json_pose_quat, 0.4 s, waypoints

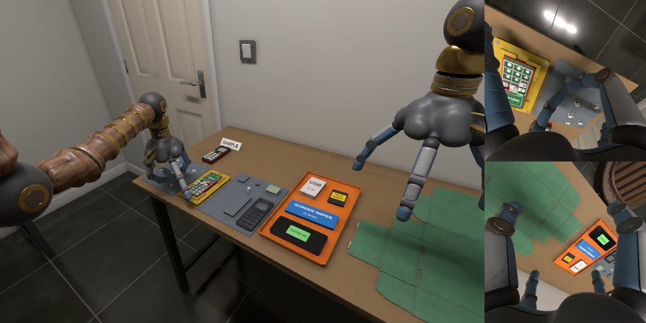R 624 -267 1045, 0 0 -100, 0 100 0, 195, tips 0 -110 179, 109 0 179, 0 109 179, -109 0 179. L 494 420 839, 3 2 -100, -96 27 -2, 17, tips 0 18 163, 146 0 157, 0 -18 163, -146 0 158. Base. Camera 105 -255 1358, 64 55 -53, 63 -78 -5
{"right": {"position": [0.624, -0.267, 1.045], "rotation": [0.001, 0.000, -1.000, -0.001], "gripper": 0.195, "thumb": [0.000, -0.110, 0.179], "index": [0.109, 0.000, 0.179], "middle": [0.000, 0.109, 0.179], "ring": [-0.109, 0.000, 0.179]}, "left": {"position": [0.494, 0.420, 0.839], "rotation": [0.016, -0.603, 0.798, 0.001], "gripper": 0.017, "thumb": [0.000, 0.018, 0.163], "index": [0.146, 0.000, 0.157], "middle": [0.000, -0.018, 0.163], "ring": [-0.146, 0.000, 0.158]}, "base": [0.000, 0.000, 0.000]}

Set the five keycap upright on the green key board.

{"right": {"position": [0.623, -0.267, 1.045]}, "left": {"position": [0.488, 0.431, 0.838], "rotation": [0.000, -0.672, 0.740, 0.000], "index": [0.145, 0.000, 0.158], "ring": [-0.145, 0.000, 0.158]}}
